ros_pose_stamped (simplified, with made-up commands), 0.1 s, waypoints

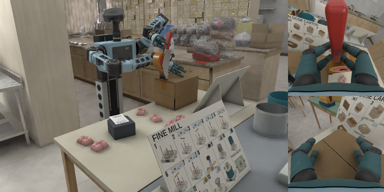R 547 186 1020, 63 63 -45, 71 -71 0, 99, tips 19 -58 131, 19 57 132, -19 58 131, -19 -58 131. L 543 23 1215, 91 -13 -39, -1 -95 31, 15, tips 18 16 131, 19 -15 130, -19 -15 130, -19 16 130. Base. Camera 1529 -1102 1396, -69 64 -33, 69 73 -3
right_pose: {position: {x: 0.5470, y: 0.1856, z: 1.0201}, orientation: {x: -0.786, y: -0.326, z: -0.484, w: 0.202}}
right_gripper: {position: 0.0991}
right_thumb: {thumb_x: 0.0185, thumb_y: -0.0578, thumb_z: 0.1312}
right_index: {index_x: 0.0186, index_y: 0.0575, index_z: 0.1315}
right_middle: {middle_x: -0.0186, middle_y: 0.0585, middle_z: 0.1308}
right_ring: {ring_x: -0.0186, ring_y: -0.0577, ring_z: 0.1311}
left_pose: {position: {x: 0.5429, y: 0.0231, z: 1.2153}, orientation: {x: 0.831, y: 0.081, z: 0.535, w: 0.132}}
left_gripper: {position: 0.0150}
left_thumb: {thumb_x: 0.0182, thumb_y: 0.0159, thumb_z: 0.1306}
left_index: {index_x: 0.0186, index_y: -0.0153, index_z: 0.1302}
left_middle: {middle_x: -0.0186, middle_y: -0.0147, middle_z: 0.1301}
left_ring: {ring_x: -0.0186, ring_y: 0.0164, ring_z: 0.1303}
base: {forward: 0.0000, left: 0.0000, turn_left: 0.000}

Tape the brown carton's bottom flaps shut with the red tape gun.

right_pose: {position: {x: 0.5483, y: 0.1852, z: 1.0165}, orientation: {x: -0.790, y: -0.327, z: -0.479, w: 0.196}}
right_gripper: {position: 0.0995}
right_thumb: {thumb_x: 0.0185, thumb_y: -0.0580, thumb_z: 0.1312}
right_index: {index_x: 0.0186, index_y: 0.0578, index_z: 0.1314}
right_middle: {middle_x: -0.0186, middle_y: 0.0611, middle_z: 0.1301}
right_ring: {ring_x: -0.0186, ring_y: -0.0608, ring_z: 0.1309}
left_pose: {position: {x: 0.5436, y: 0.0666, z: 1.2058}, orientation: {x: 0.823, y: 0.110, z: 0.531, w: 0.170}}
left_gripper: {position: 0.0002}
left_thumb: {thumb_x: 0.0181, thumb_y: -0.0088, thumb_z: 0.1182}
left_index: {index_x: 0.0196, index_y: 0.0243, index_z: 0.1022}
left_middle: {middle_x: -0.0186, middle_y: 0.0243, middle_z: 0.1015}
left_ring: {ring_x: -0.0186, ring_y: -0.0254, ring_z: 0.1008}
base: {forward: 0.0002, left: -0.0002, turn_left: 0.000}
